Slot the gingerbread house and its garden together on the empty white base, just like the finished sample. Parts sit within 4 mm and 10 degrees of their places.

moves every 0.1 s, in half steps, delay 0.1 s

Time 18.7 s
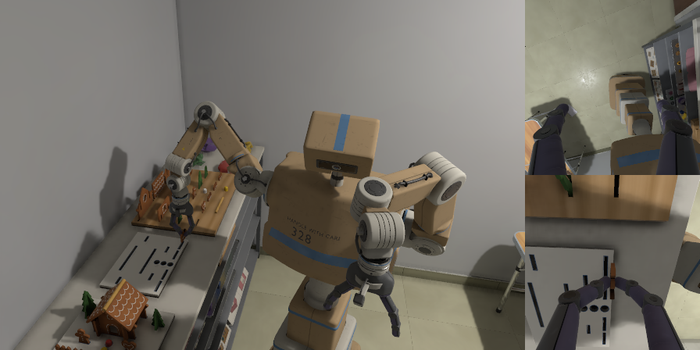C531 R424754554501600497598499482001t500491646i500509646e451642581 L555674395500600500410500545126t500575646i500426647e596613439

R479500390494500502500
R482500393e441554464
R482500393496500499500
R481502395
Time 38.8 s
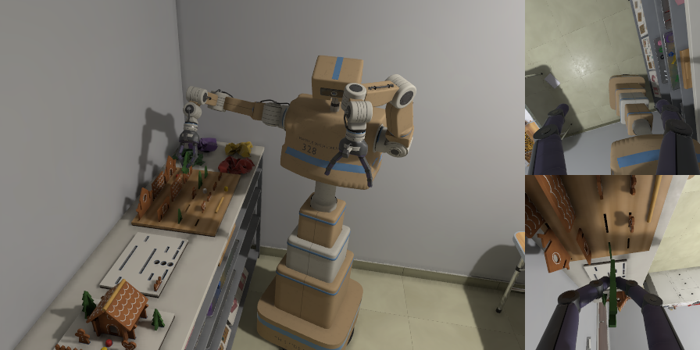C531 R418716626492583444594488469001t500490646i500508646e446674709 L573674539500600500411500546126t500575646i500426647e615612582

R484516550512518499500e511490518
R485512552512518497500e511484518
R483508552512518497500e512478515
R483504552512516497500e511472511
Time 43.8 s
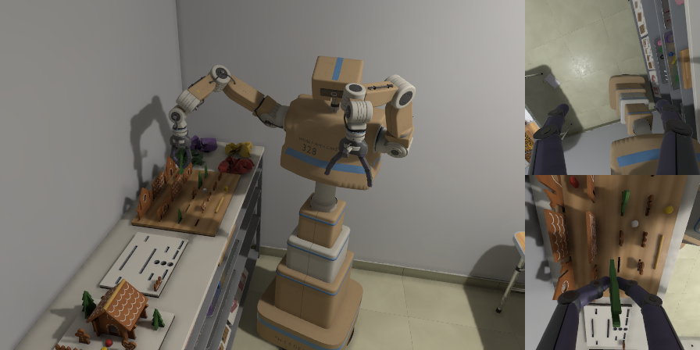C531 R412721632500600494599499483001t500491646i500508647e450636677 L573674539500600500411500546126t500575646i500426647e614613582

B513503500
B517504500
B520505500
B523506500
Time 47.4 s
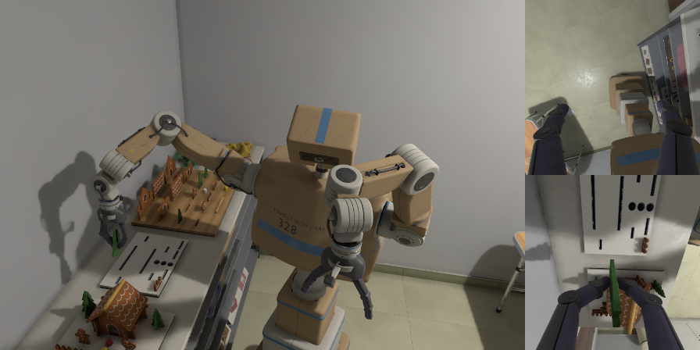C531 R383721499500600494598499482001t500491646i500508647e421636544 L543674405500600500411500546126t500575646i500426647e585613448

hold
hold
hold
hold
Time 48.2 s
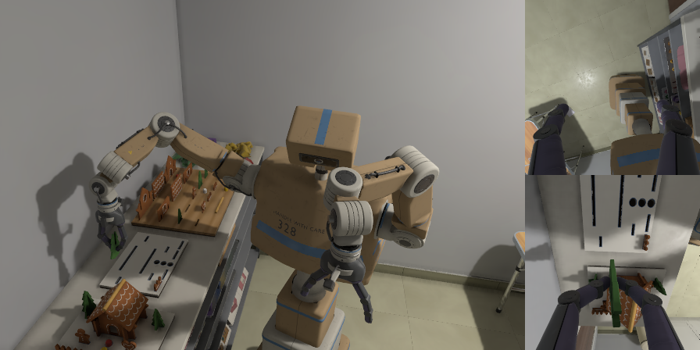C531 R383722498500600494598499482001t500491646i500508647e420637542 L543674403500600500411500546126t500575646i500426647e584613447

R489570530496500499500
R488580534494500500500
R488588534493502498500
R490582532493502498500
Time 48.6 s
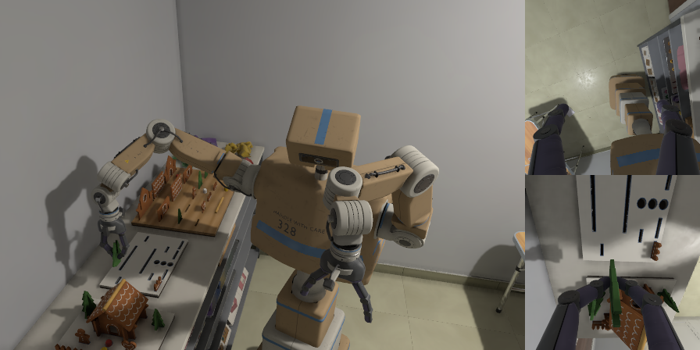C531 R380737504502600490598496482001t500491646i500508647e416646548 L542674404500600500411500546126t500575646i500426647e585613447

R493572527
R496554518496500501500
R500534508496500501500
R501514504
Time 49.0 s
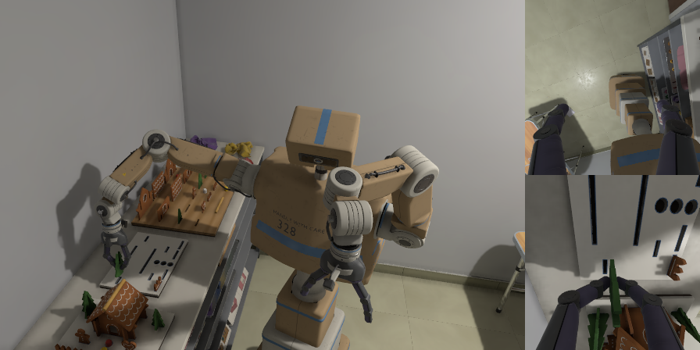C531 R378754509504599487598493482001t500491646i500508647e413656550 L542674403500600500411500546126t500575646i500426647e585613447

R503502503
hold
hold
hold
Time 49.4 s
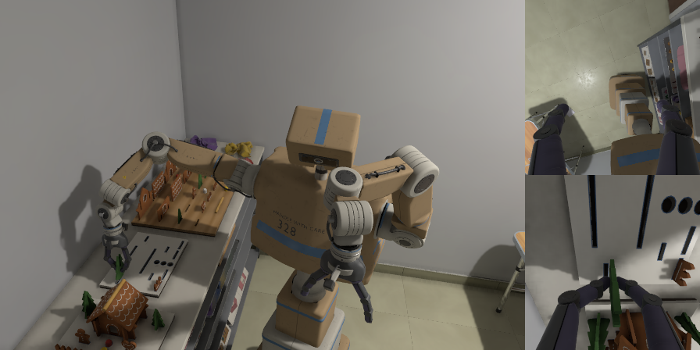C531 R377757509504599486598494482001t500491646i500508647e412657551 L543674403500600500411500546126t500575646i500426647e585613446

hold
R502494499
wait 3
R503498497499498498500
R502500493
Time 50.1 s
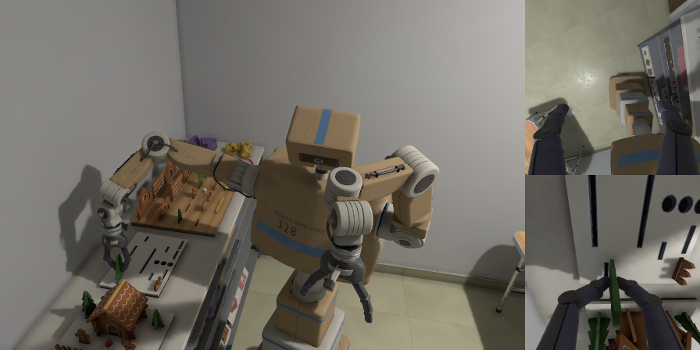C531 R377757509504599486598494482001t500491646i500508647e412657551 L543674403500600500411500546126t500575646i500426647e585613447

R498502499
R492502502
R492502502
R495502503
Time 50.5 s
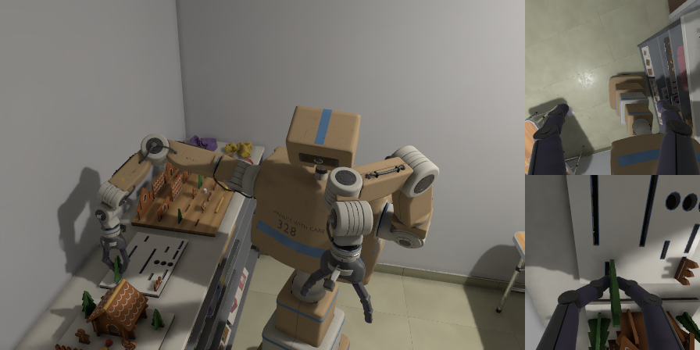C531 R376758508505599486598493483001t500491646i500508647e412658548 L543674403500600500411500546126t500575646i500426647e585613447

R499504502
R502504501
R502504501
R503504503
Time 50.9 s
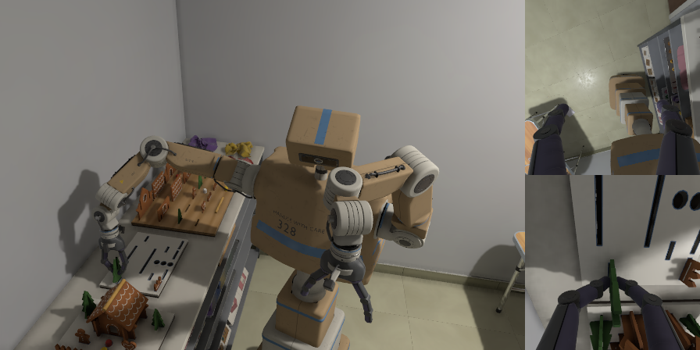C531 R375759508505599486598493483001t500491646i500508647e411659547 L543674403500600500411500546126t500575646i500426647e585613447

R503502505
R503498505502500499500
R502500501510500497500
R503502495518500497500
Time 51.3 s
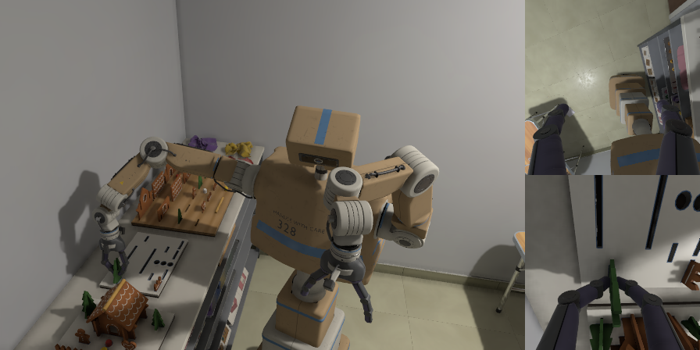C531 R375761509505599487598492483001t500491646i500508647e411660547 L543674403500600500411500546126t500575646i500426647e585613447

R502504491518500497500
R502502493512500499500
R503500497506500498500
R504498501502500499500
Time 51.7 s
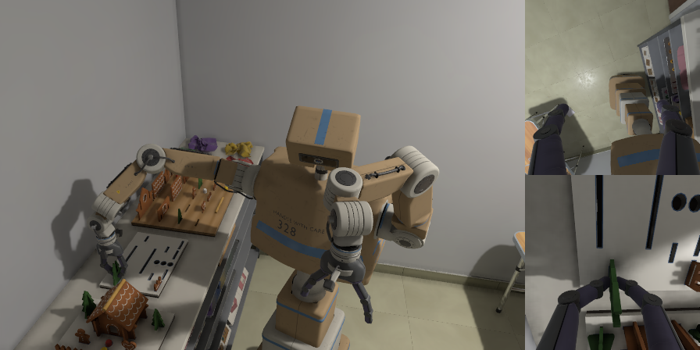C531 R374762508507600498598493482001t500491646i500508647e411660536 L542674403500600500411500546126t500575646i500426647e585613447

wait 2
Rt500507497i500487494
Rt500502499i500496498
Rt500499500i500501500
Rt500497500i500503500
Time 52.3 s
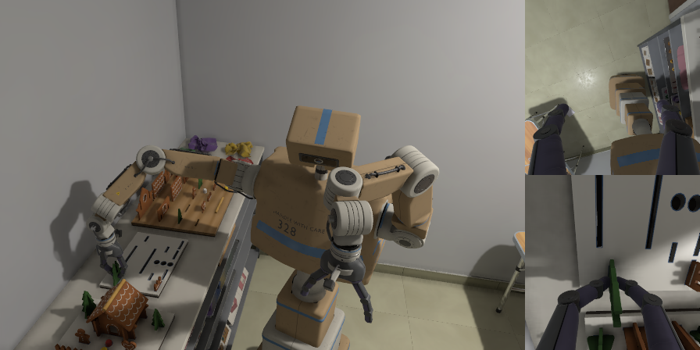C531 R375762508508600499598492482002t500490646i500509647e411660534 L543674403500600500411500546126t500575646i500426647e585613447

Rt500495500i500505500
Rt500484500i500516499
Rt500487500i500514500
Rt500492500i500510500
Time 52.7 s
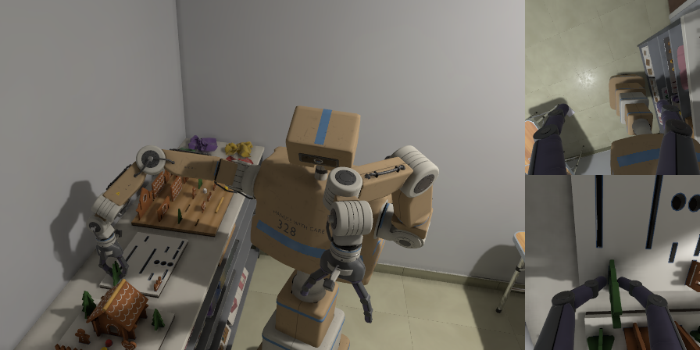C531 R375762508508600499598492482021t500480646i500517647e411660534 L542674403500600500411500546126t500575646i500426647e585613447

hold
hold
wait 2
R502492501
R502476501
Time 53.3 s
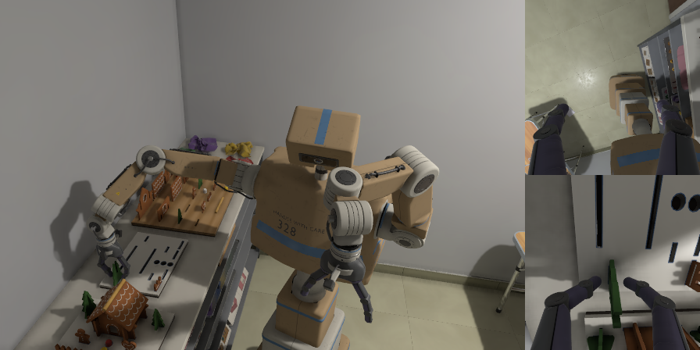C531 R375762508508600499598492482032t500475646i500524647e411660534 L543674403500600500411500546126t500575646i500426647e585613447

R504456501
R504434501
R503418503
R504420509500504500500
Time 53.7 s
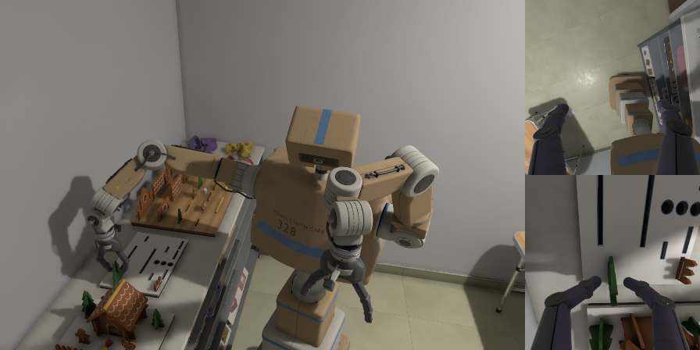C531 R374754508507600499598493482032t500475646i500524647e412655536 L542674403500600500411500546126t500575646i500426647e585613447

R506434521502510499500
R507448550502518499500
R510462578502524501500
R512476598502528501500
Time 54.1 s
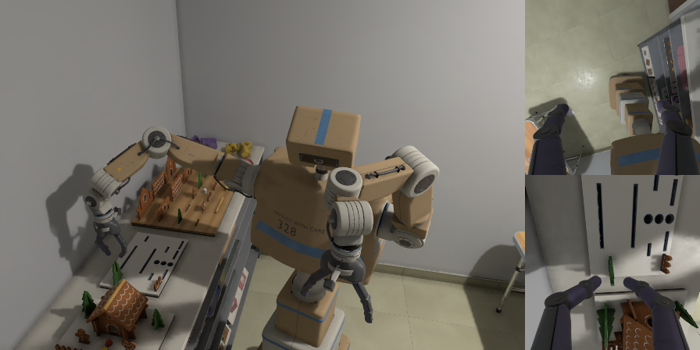C531 R375740513507600498596493474032t500475646i500524647e415647543 L543674403500600500411500546126t500575646i500426647e585613447

R514484606502532501500
R515490610502532501500
R515492610504532501500
R514494608504532501500
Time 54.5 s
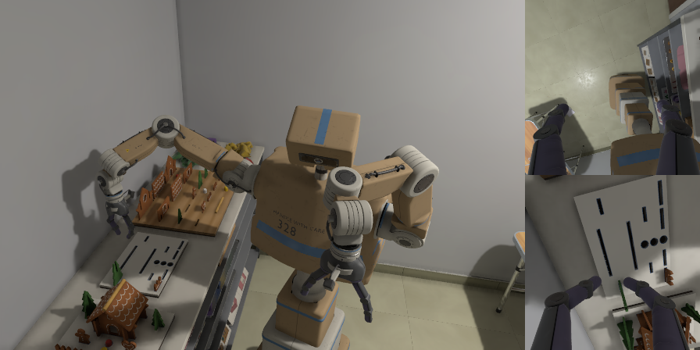C531 R376736536505600497588494453032t500475646i500524647e419647564 L543674404500600500411500546126t500575646i500426647e585613447

R515496610504532501500
R515498612504532501500
R515496610502532501500
R515496610502532501500
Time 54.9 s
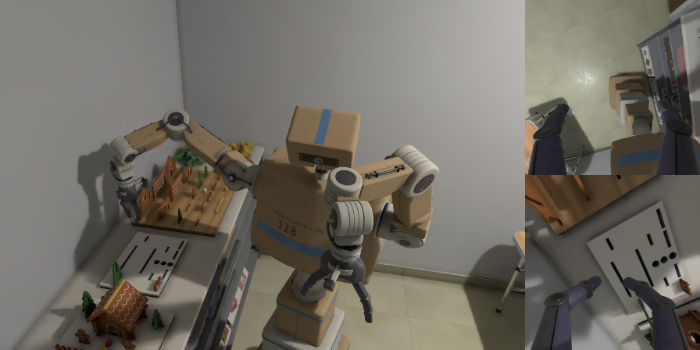C531 R379736559504600498574496433032t500475646i500524647e426647577 L543674404500600500411500546126t500575646i500426647e584613446

R515498610502532501500
R512502600502530501500
R511506588504526501500
R509510564502520501500
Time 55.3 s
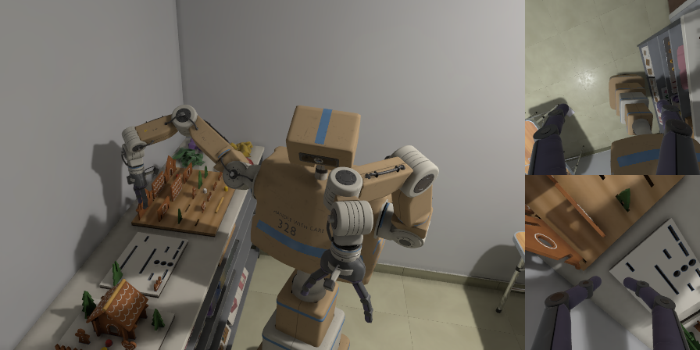C531 R381736583502600498556497417032t500475646i500524647e432647585 L543674404500600500411500546126t500575646i500426647e584613446

R506512540502512501500
R505506519502506499500
hold
hold
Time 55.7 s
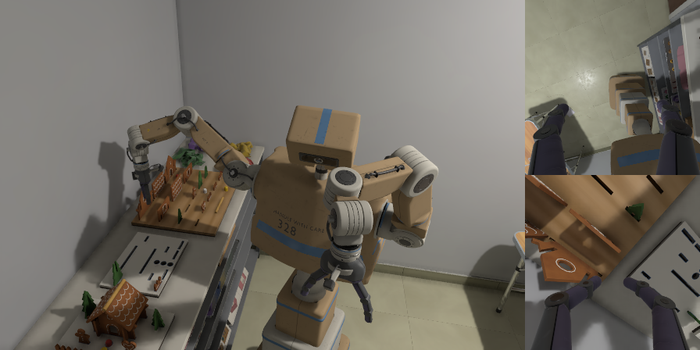C531 R382739593502600498547498412032t500475646i500524647e433649587 L543674404500600500411500546126t500575646i500426647e584613446

hold
hold
B494498500
B483495500
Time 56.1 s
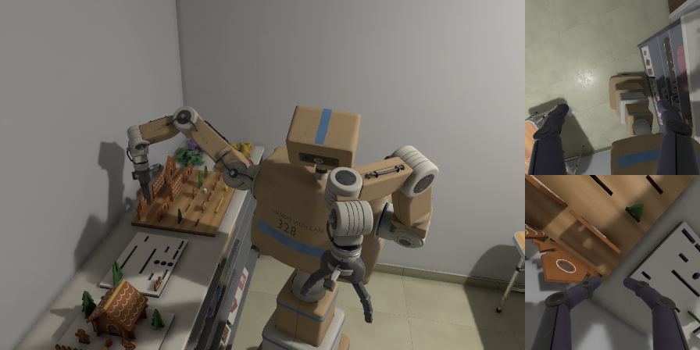C531 R382739593502600499546498411032t500475646i500524647e433649587 L543674403500600500411500546126t500575646i500426647e584613446

B471491500
B460487501
B451485501
B445483500
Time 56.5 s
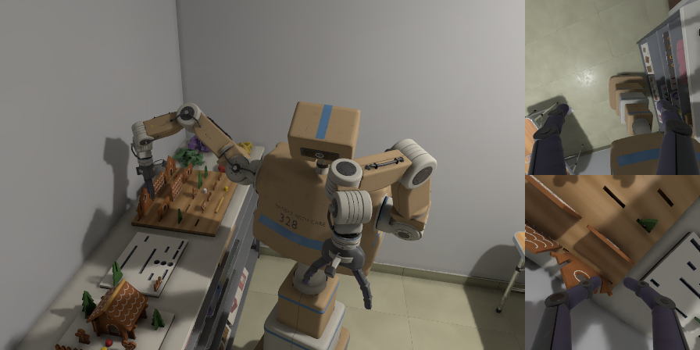C531 R384739605502600499547498412032t500475646i500524647e435649600 L545674416500600500411500546126t500575646i500426647e587612459

B441482500
B441482501
B443482501
B447484500
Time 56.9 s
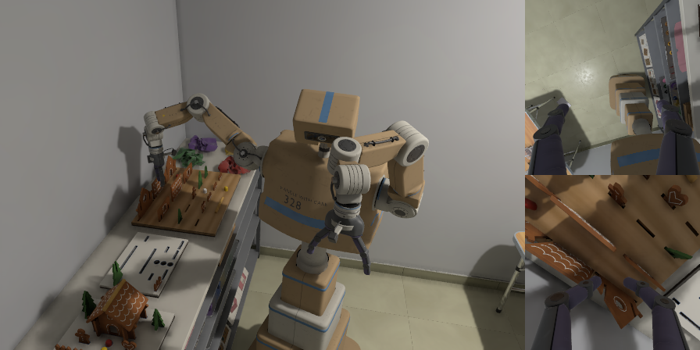C531 R388739631502600499547498412032t500475646i500524647e439649625 L550674442500600500411500546126t500575646i500426647e592613485

B453486500
B463488500
B476492500
B488496500
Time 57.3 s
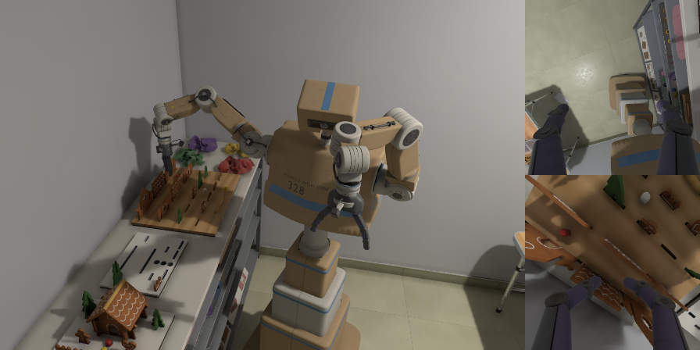C531 R392739652502600498547498412032t500475646i500524647e443648645 L554674463500600500411500546126t500575646i500426647e595613505

hold
hold
hold
hold
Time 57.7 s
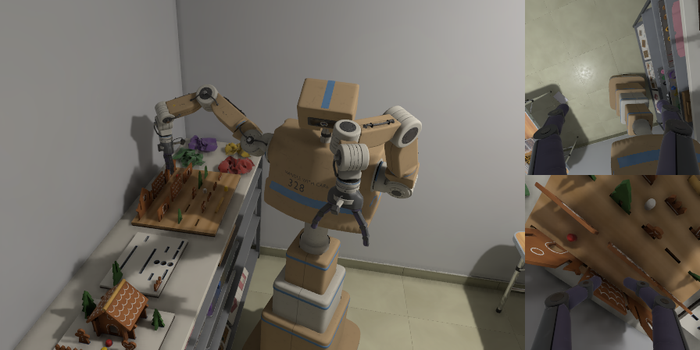C531 R392739654502600499547498412032t500475646i500524647e444648649 L554674465500600500411500546126t500575646i500426647e596613508

hold
hold
hold
hold
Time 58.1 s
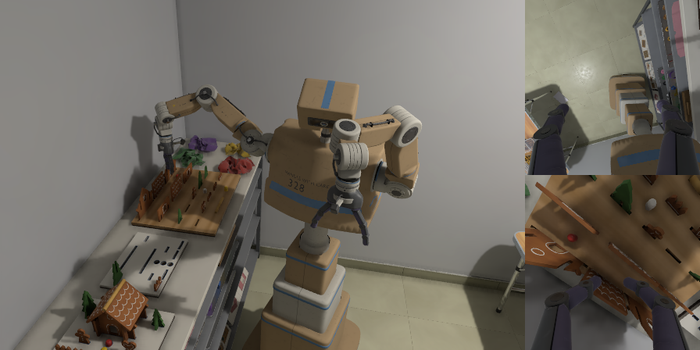C531 R392739655502600499547498412032t500475646i500524647e443649649 L554674466500600500411500546126t500575646i500426647e596613509

hold
R502480501500502500500
R502460501
R505438503500504500500
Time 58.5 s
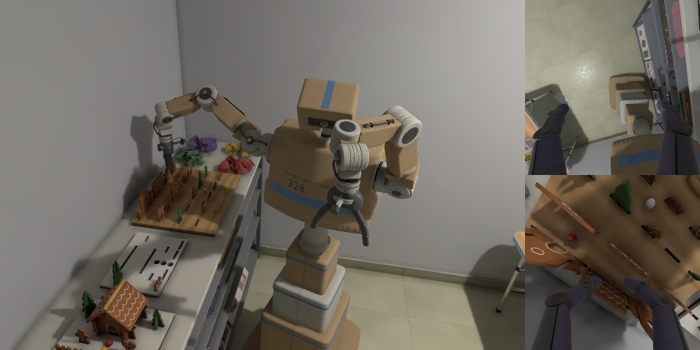C531 R392738654502600499546498411032t500475646i500524647e444648648 L554674466500600500411500546126t500575646i500426647e596613509

R505420505501508502500
R504408509501508502500
R504402515500508500500
R505406526499508498500
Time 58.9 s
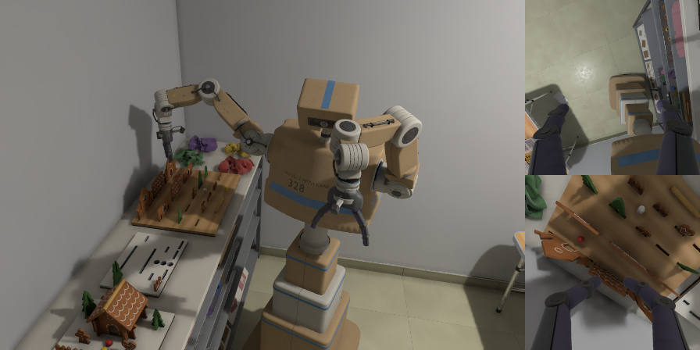C531 R392722655501600499542499409032t500476646i500524647e446639645 L554674465500600500411500546126t500575646i500426647e596613508

R508422537500508500500
R507450550500508500500
R508482560500506500500
R510522568500506500500
